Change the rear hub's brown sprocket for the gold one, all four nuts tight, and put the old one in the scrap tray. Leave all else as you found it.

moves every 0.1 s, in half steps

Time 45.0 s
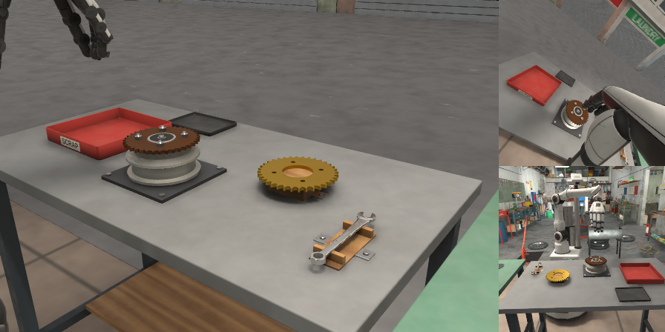C523 R413535450500600500568500573136t521485675i530648677m506649678r482650673l460647646e429483325

R501498497
R501494497
R501480497e500482500
R502462499e500464500
R502450499e500456500
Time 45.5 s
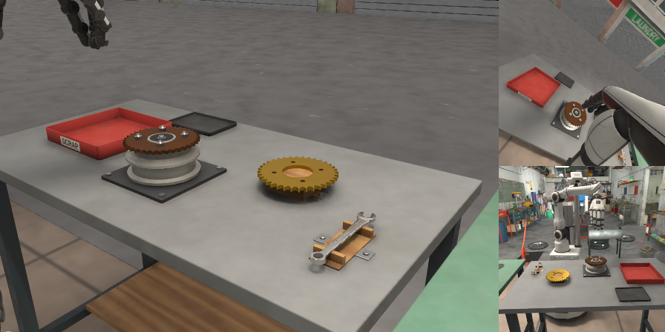C523 R414529450500600500568500573136t521485675i530648677m506649678r482650673l460647646e429480325

R501452497e499460503
R501456497e500460500
R502470499e500460500
Re500476500
hold
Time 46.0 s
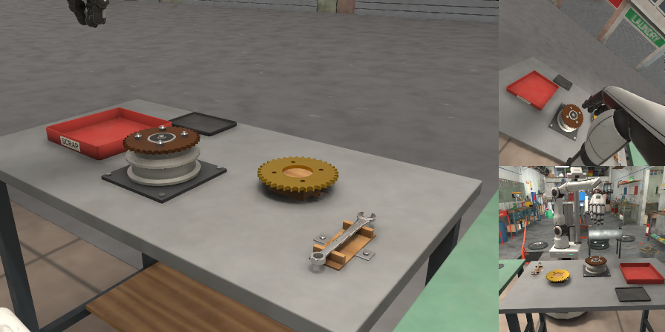C523 R414521450500600500568500573136t521485675i530648677m506649678r482650673l460647646e429470325

R501500497
hold
hold
B500501500
B500506500
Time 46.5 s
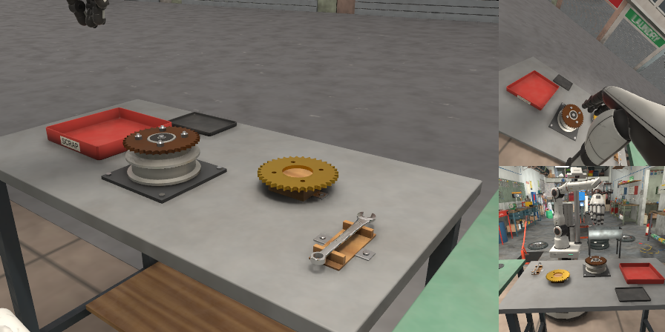C523 R413521450500600500568500573136t521485675i530648677m506649678r482650673l460647646e428470325

B500516500
B501528500
B501539500
B501547500
B502554500
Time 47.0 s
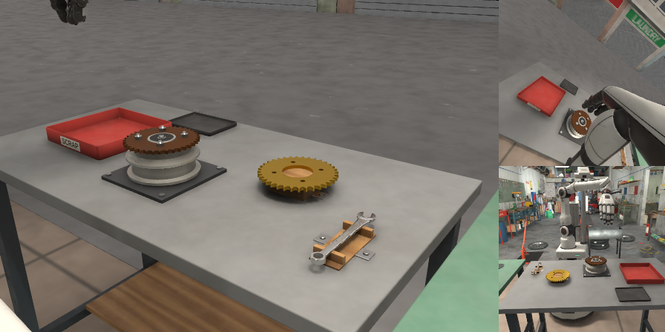C523 R400521464500600500568500573136t521485675i530648677m506649678r482650673l460647646e417470337

B502559500
B502563500
B502567500
B502567500
B501564500
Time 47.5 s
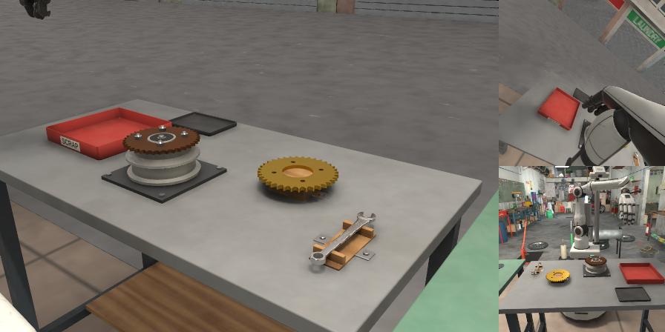C523 R377521487500600500568500573136t521485675i530648677m506649678r482650673l460647646e392470361

B501559500
B501555500
B501548500
B501538500
B501529500
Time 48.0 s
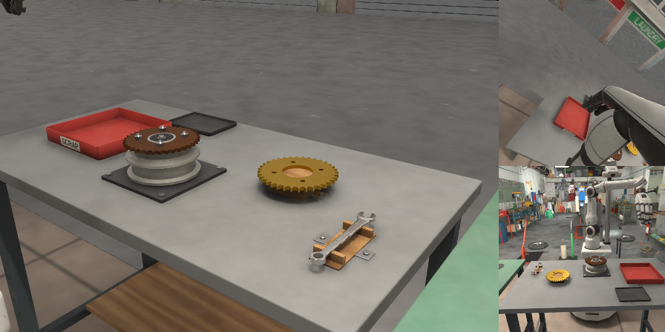C523 R356521507500600500568500573136t521485675i530648677m506649678r482650673l460647646e372470381

B501518500
hold
hold
hold
hold
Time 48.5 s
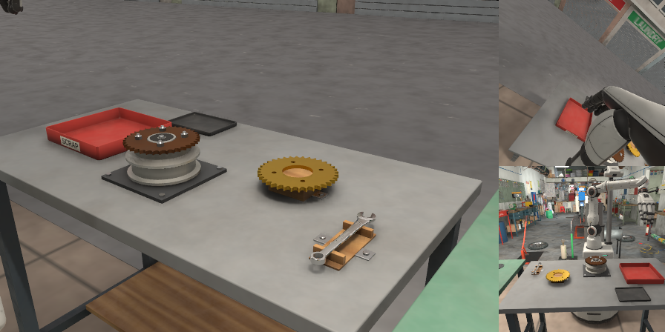C523 R354521509500600500568500573136t521485675i530648677m506649678r482650673l460647646e369470384

hold
hold
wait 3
R503498497
hold
R503496497
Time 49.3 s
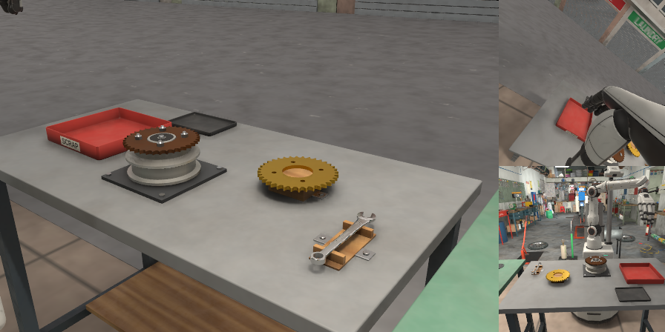C523 R354521509500600500568500573136t521485675i530648677m506649678r482650673l460647646e369470384

hold
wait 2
Rm500498500
Ri497500500m500479499r500489502l500498501
Ri494500500m500442482r500447494l502472509
Ri493500499m502423449r502412457l508428497
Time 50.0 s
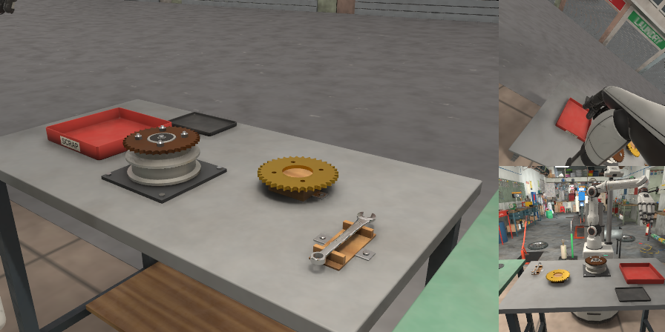C523 R354521509500600500568500573121t521484675i526648677m505606669r482614672l461630653e369470384

Ri495500499m503439433r504425428l510412459
Rm503472449r502464436l506442434
Rr501493468l502480447
Rm500499493r501499493l500501476
Rr501500497l502500496
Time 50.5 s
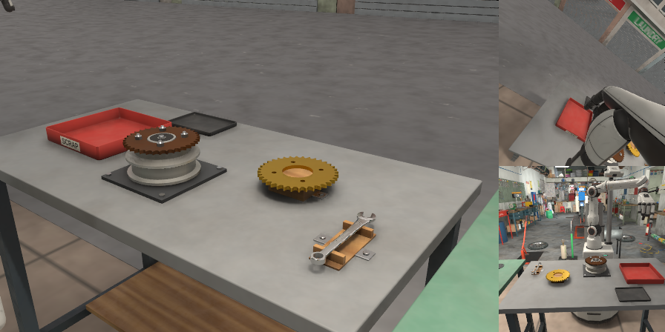C523 R354521509500600500568500573099t521484675i522648676m509562607r485556600l469554589e369470384

Rm500500499r501500497l501500497
Rr500500497l501500497
Ri499498501r500501495l500501497
R517506489500510500500t500506501i499487502l500501498
R541514479500524500500t500511501i500481502
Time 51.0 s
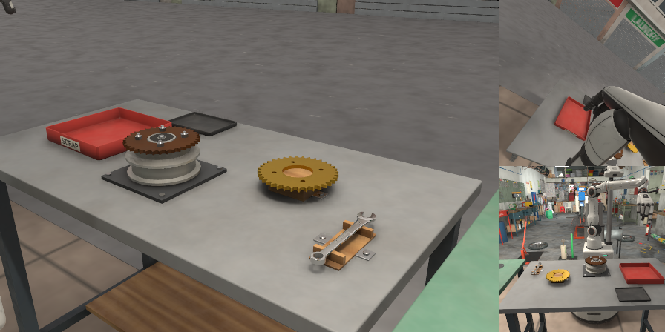C523 R357522508500600500572500569091t522488676i521639678m509562606r486557594l470555585e369470384

R566522470500536500500t500512501i500485501
R584528463500548500500t500513500i500489500
R593532458499554498500t500513500i500489500
R592532456499556498500t500513500i500489500
R596534454499556498500t500513500i500489500
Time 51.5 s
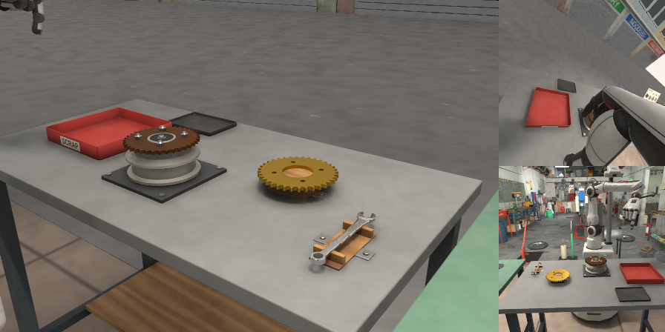C523 R380530498499600501596501529061t522508677i521619678m509562606r486557594l470555585e370470381

R597534456497556497500t500512500i500488492
R597532456497556497500t500510499i500488487
R597534456497558497500t500509494i502489480
R594534455497556497500t500510487i502490486
R594534455497556497500t500509484i502490492
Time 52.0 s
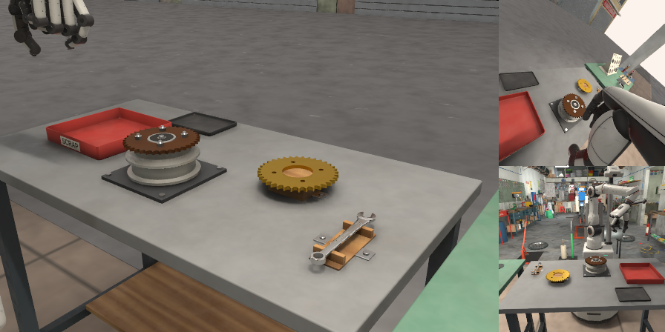C523 R403539487499600501598501482035t522524671i523601658m509562606r486557594l470555585e369470384

R595534457497556497500t499503491i501490498
R595534457497556497500t501506490i501494499
R595534457497556497500t502510494i501495500
R597534456497556499500t502511495i500497500
R589532459499552498500t502508498i500497500
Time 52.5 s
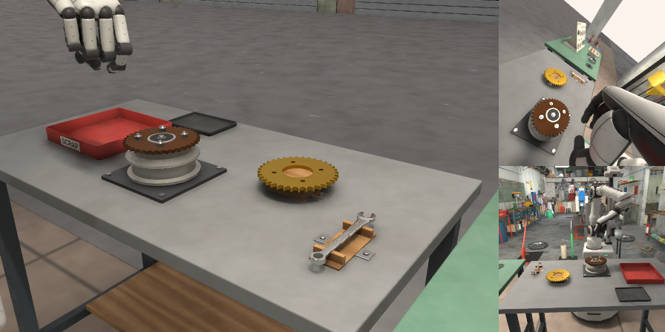C523 R432549475499600501572501431016t524539655i525590657m509562606r486557594l470555585e372471395

R576526464499544496500
R559520470497536497500
R544516480497526499500t500502500
R526510489499516498500
R511502494t500502500
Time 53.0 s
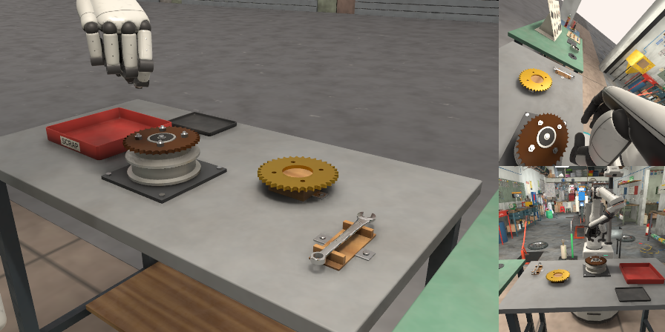C523 R444554469500600500552500415011t525543655i525590657m509562606r486557594l470555585e377472403

Rt499499499i500498499
Rt500502499i501495499m500500497r500500497l500501498
Rt500501500i500499500m500501500r499500500l501500500
Rt500503500i500498499m500500498r500500498l500500499
Rt500500501i499502501m500500502r500500501l500499501
Rr500500501l500500501
hold
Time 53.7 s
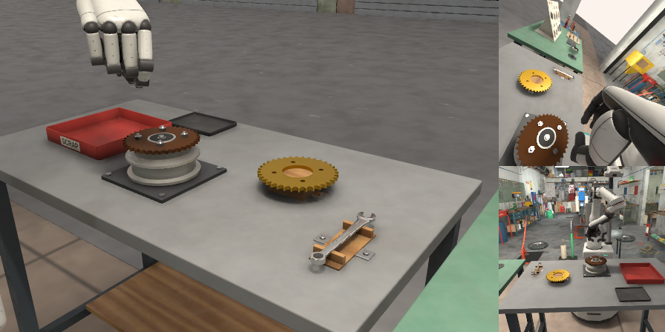C523 R444553469500600500553500415009t524544655i525589657m509561605r486557593l470555584e377472403

Ri500501500
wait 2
R500500500500504500500
R503508508500522500500
R506518517500544500500
R510526528500566500500
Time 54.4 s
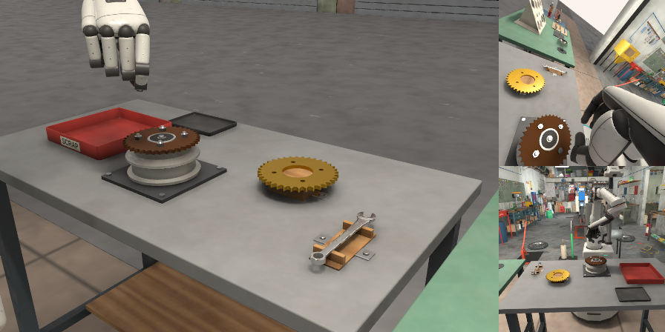C523 R445556472501600500531500405010t524544655i525589657m509562605r486557594l470556585e381474409

R513532536500580500500
R514536538501586502500
R513536536501588502500
R513534536503586501500
R513534536502586499500
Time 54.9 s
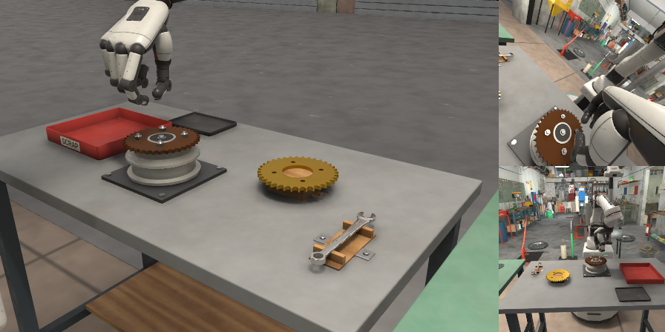C523 R448566483501600499452499412010t524544655i525589657m509562605r486557594l470556585e399488430

R512528532502578499500
R510524528504566501500
R508516521504550501500
R507510512504536501500
R503506508504524501500
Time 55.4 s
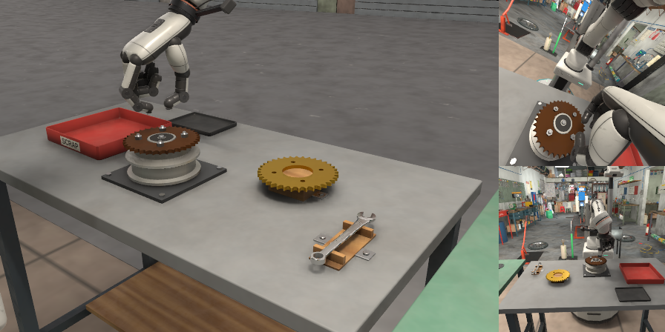C523 R450571489501600498416499445010t524544655i525589657m509562605r486557594l470556585e409496434

R502504506504516501500
R501500504504508499500
R502498499502502499500
hold
hold
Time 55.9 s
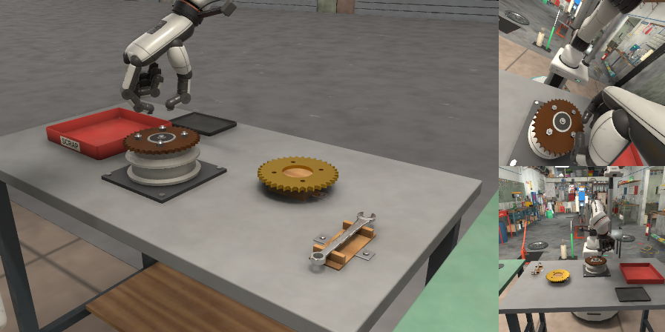C523 R451572490500600500412500452010t524544655i525589657m509562605r486557594l470556585e410497433

hold
hold
hold
R497498497
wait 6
R500504500500510500500
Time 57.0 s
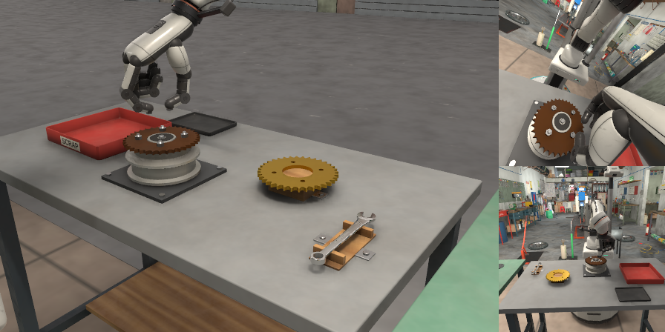C523 R450572490500600500412500452010t524544655i525589657m509562605r486557594l470556585e410496433

R502510499500518500500
R502522499502518499500
R500532500502514499500
R500532500503510501500
R501526497
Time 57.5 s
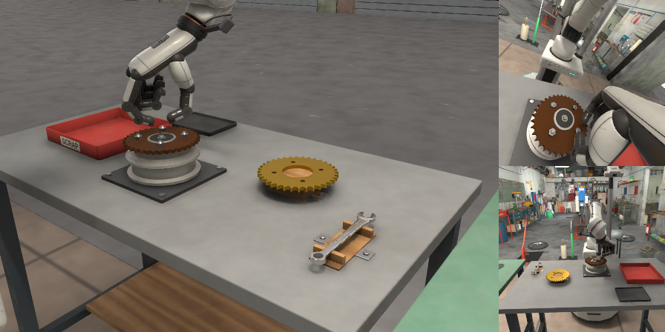C523 R451580491500600500406500465010t524544655i525589657m509562605r486557594l470556585e412497432

R501516497502500499500
R499510498
R499506498
hold
R499498498
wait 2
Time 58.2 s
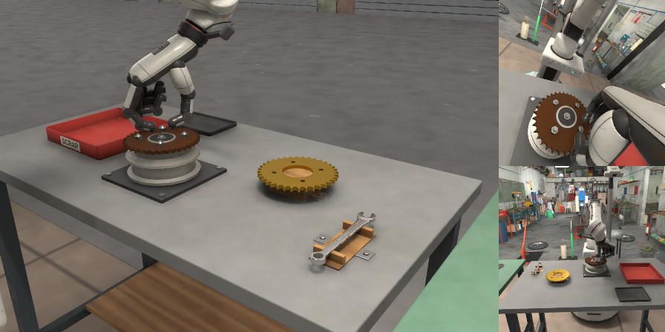C523 R451582491500600500406500465010t524544655i525589657m509562605r486557594l470556585e412497432

R499500498
R499502498
hold
hold
R499500498
R499502498
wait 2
R499498498
R499496498
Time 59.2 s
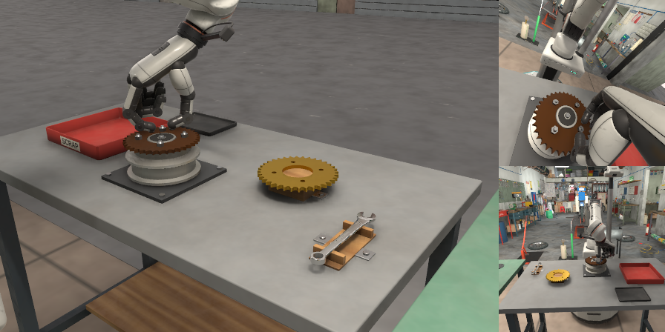C523 R451582491500600500406500465010t524544655i525589656m509562605r486557594l470556585e412497433

R499496498
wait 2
Rt500503500i500497500
R499500498500498500500t500505500i500495500
Rt500505500
R499500498i501495500
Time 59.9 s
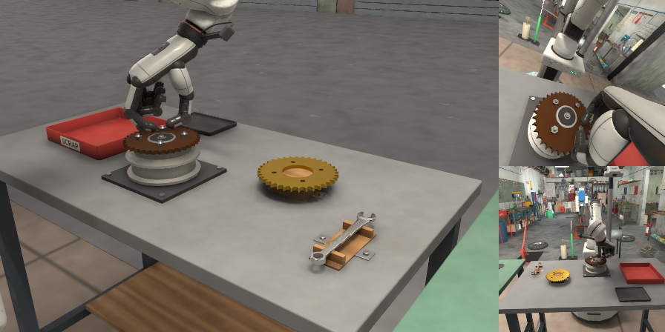C523 R451582491500600500407500464004t524548655i525585657m509562605r486557594l470556585e412497433

R499500498500498500500t500502500i501495500
Rt500502500i501495500
Rt500503500i500495500
R501500496500496500500t500499500i500495500
R501500496500486500500t500500499i500499499
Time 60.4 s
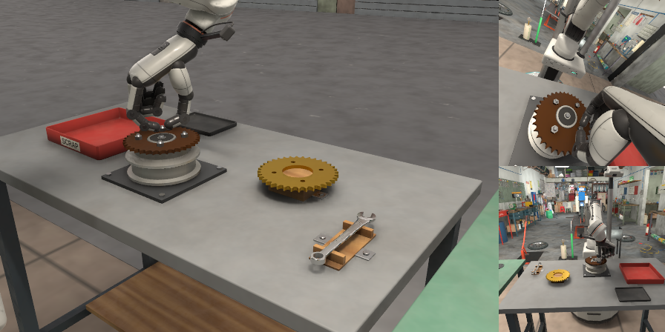C523 R451582491500600500408500462000t524550655i526580657m509561605r486557594l470556585e412497433

R499500498500470500500t500503498i500498498m500500498r500500498l500500498
R499502498500446500500i501497498m500500496r500500496l501500496
R499500496500424500500t500504499m500499495r500500496
R498500494499408498500m500500495r500500496l501501496
R498500494499400498500t501503499m500500496r500501496l500501497
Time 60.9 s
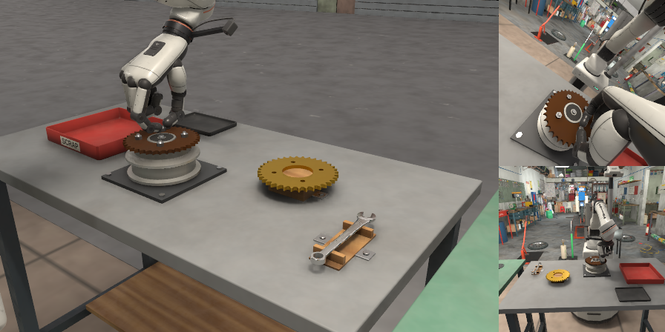C523 R451582490500600502442501418000t524551654i526580656m509561600r486557590l470556581e406497437

R498500494497396499500m500501496l500501497
R498500494497396497500m500501497r500501497l500501498
R501500496497394497500
R502500495497394499500
R502500495499394498500
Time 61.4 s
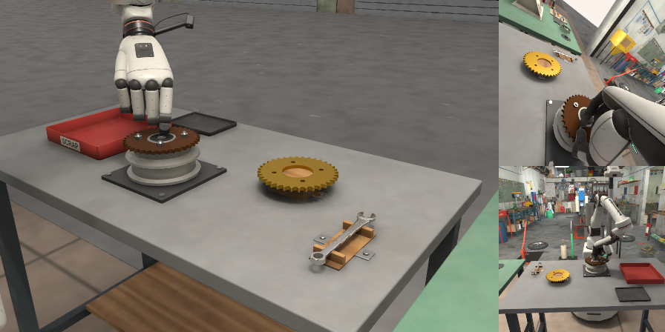C523 R451582490500600501537501407000t524551654i526579656m509563596r486558585l469557577e391485430

R502500495499394498500
R501500496499398498500
R501500496501400497500
R501500497502402499500
R501500497502406499500
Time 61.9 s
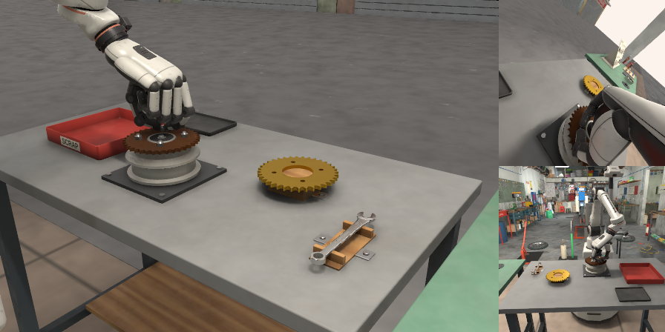C523 R452582489499600500598500479000t524551654i526579656m509563596r486558585l469557577e379473407

R501500497502410499500
R501502497504416499500
R501502497504428499500
R499502496502442499500
R499502498503456501500
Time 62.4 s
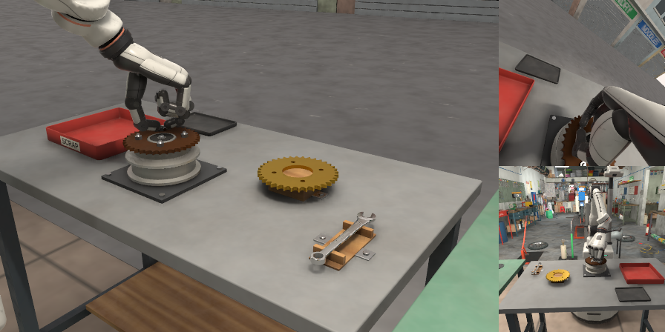C523 R452582490500600499587500550000t524551654i526580656m509563596r486558585l469557577e374470393

R501502497503464501500
R501502497502468499500
R499502498502472499500
R499502498503474501500
R499502498501474502500
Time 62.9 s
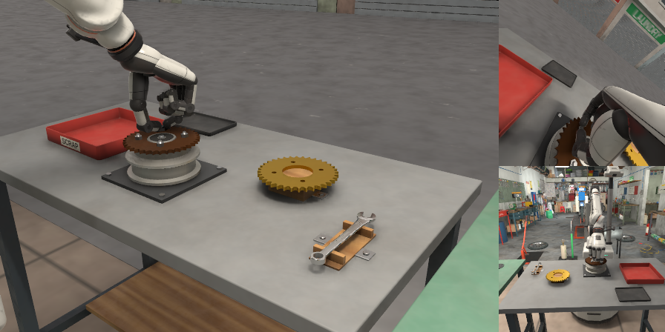C523 R453582490501600500568499574000t524551654i526580656m509562596r486558585l469557577e374470392

R499502498501476502500
R499502498501476502500
R499502498503472501500
R499502498503470501500
R499502498501466502500
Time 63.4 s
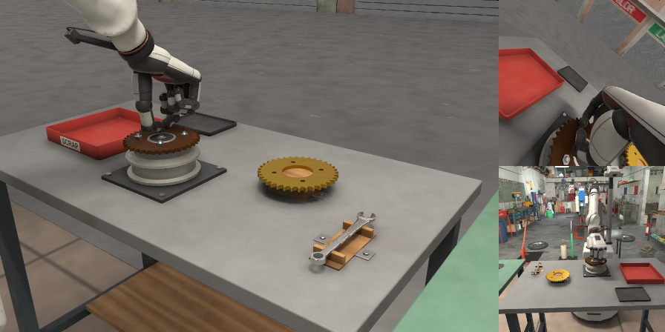C523 R453582490501600501547499588000t525551654i526580656m509562596r486558585l469557577e376471393

R499502498501462502500
R499502498501456502500
R500502500501450502500
R500502500501442502500
R498502501501434502500
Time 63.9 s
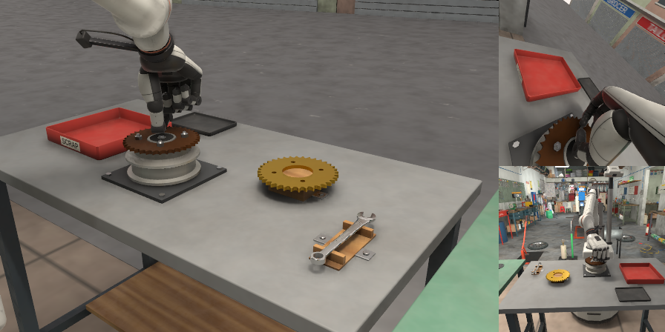C523 R453582490501600500504500600000t525551654i526580656m509562596r486558585l469557577e384472398

R498502501501426502500
R498502501501420504500
R498502501499412504500
R497502499499412504500
R497502499497428503500
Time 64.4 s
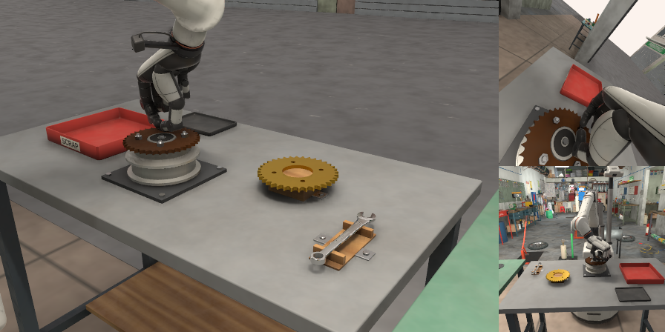C523 R452582491502600502432500574000t524551654i526580656m509562596r486558585l469557577e401480410

R499502498497450503500
R499502498497472503500
hold
hold
R499500498t501502499i500497499r500501499
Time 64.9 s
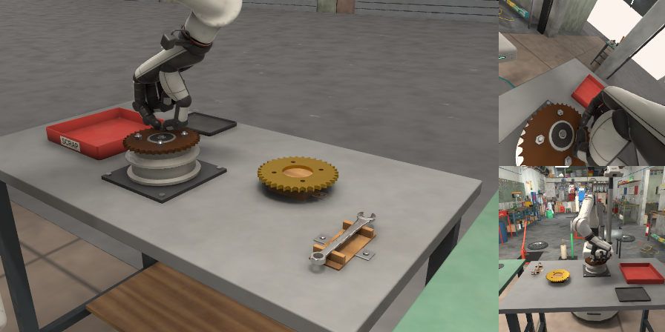C523 R452582491501600500417500555000t524551654i526580656m509562596r486558585l469557577e406484415

R499498498t500501500i500499500r500501500
R499498498500502500500t500499500i500501500r500499500
Ri500502500r500499500
Rt500497500i500502500
R499498498501504502500t500497500i500503500
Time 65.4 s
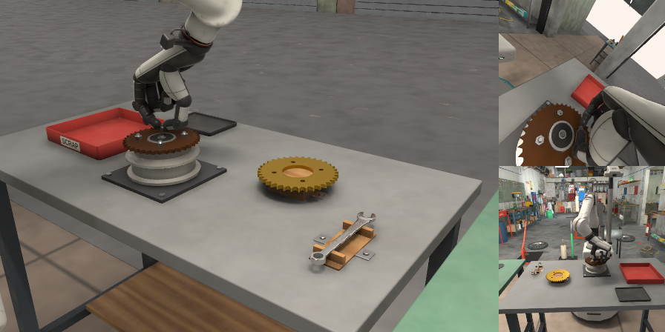C523 R452582491501600500417500556001t524550654i526581657m509562596r486557585l469557577e406484415

R499498496501522502500t500495500i499506500m500500502r500500501l500500501
R501498496500542500500t500497500m500499505r500500503l500499502
R501498496501568497500m500499507r500500506l500500504
R501496497501590497500m500500503r499500506l500500502
R501496496502596499500m500500503r499500503l500500502
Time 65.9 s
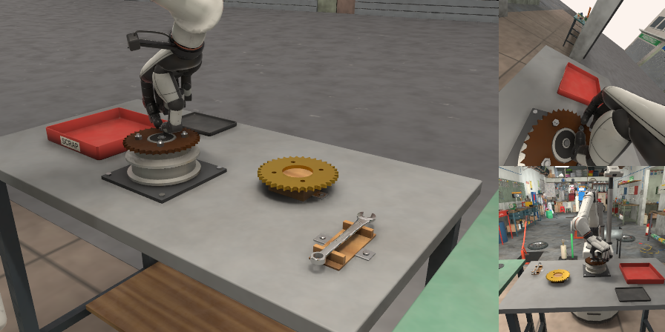C523 R452582491500600499446501584007t524546654i525587656m509561602r486557590l469557580e397477407

R501496496503592497500m500500503r500500503l500500502
R498496494502582495500r500500502
R498496494502574495500l501500502
R499496496503562497500l501499501
R497496499501552497500l501499501
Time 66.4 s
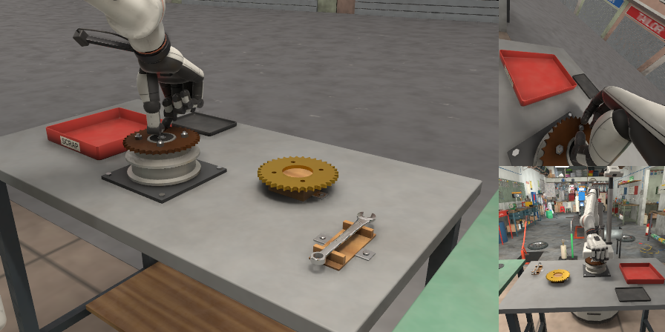C523 R453582490499600500527500596007t524546654i525587657m509561605r486557594l469557583e380471395

R497496499501544496500
R499498498499538496500l501499501
R497498499499534498500
R497498499499530498500
R497496499499528498500
